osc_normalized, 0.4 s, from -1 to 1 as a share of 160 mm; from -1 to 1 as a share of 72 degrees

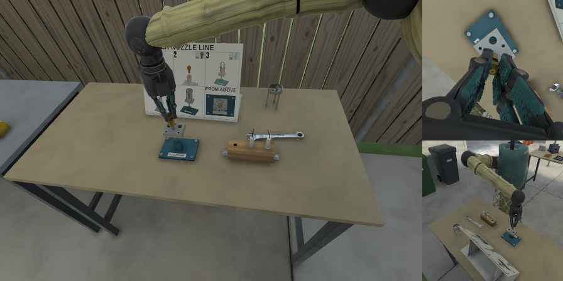R 799 138 197, 0 0 -100, 13 -99 0, 12. Base. Camera 279 147 626, 63 -17 -76, -34 -94 -8

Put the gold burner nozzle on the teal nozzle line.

[0.001, -0.002, -0.037, 0.000, 0.000, 0.000, 1.00, 0.000, 0.000, 0.000]
